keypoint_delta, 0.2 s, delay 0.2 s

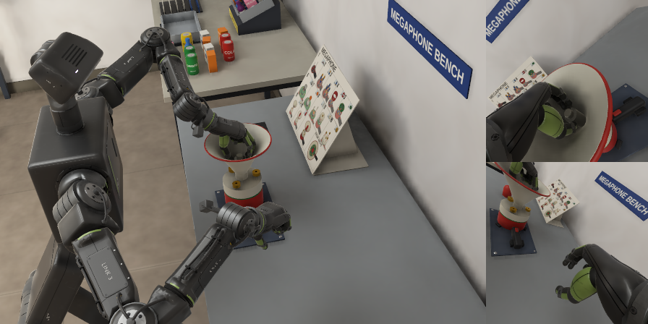R -13 960 999, 12 98 17, 56 -21 80, 44, tips 15 17 124, 24 76 125, 7 77 125, -10 40 66, -21 39 59. L -93 977 1361, 13 99 0, -98 13 -11, 34, tips 15 -22 125, 23 -71 126, 6 -71 126, -10 -40 66, -22 -39 59. Base. Camera 1163, -5 59 80, 100 8 0

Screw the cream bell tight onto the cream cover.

R501500499497502496502500503t500500500m500500500r500500500l500500499 L504504490508498495480499543t501500499m500500500r500500500l501500500
